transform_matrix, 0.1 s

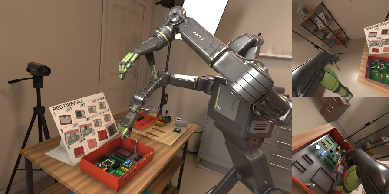R 563 -129 114, 13 -9 -99, 59 81 1, 19, tips 17 23 106, 17 70 108, 6 44 65, -10 42 58, -22 41 53. L 578 120 479, 0 0 -100, -100 0 0, 96, tips 15 12 123, 21 -106 124, 4 -106 125, -13 -107 122, -28 -104 102. Base. Camera 708 723 568, -25 -93 -25, -97 23 11
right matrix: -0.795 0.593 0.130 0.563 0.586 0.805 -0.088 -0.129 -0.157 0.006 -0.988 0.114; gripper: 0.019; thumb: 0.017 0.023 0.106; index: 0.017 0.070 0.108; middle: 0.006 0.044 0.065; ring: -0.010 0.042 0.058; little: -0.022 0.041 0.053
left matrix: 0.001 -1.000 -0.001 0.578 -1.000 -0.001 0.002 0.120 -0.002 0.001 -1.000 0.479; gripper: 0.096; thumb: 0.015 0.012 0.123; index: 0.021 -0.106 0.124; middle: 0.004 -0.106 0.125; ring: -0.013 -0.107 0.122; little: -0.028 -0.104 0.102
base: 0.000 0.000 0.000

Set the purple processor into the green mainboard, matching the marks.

right matrix: -0.745 0.654 0.133 0.611 0.646 0.756 -0.102 -0.091 -0.168 0.010 -0.986 0.110; gripper: 0.004; thumb: 0.017 0.025 0.105; index: 0.017 0.065 0.106; ring: -0.011 0.042 0.058; little: -0.022 0.041 0.052
left matrix: 0.001 -1.000 -0.002 0.578 -1.000 -0.001 0.002 0.121 -0.002 0.002 -1.000 0.478
